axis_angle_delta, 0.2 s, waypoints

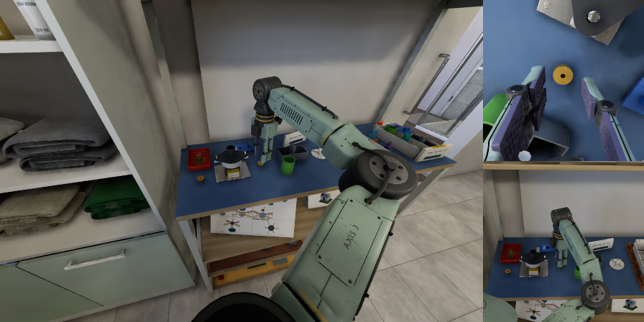R 776 -62 58, 0 0 -100, 78 63 0, 39. Camera 242 2 452, 78 2 -63, 3 -100 0

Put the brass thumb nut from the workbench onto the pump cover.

position: 0.0 0.0 -2.8; rotation: 0.04 -0.17 -0.98 0.2
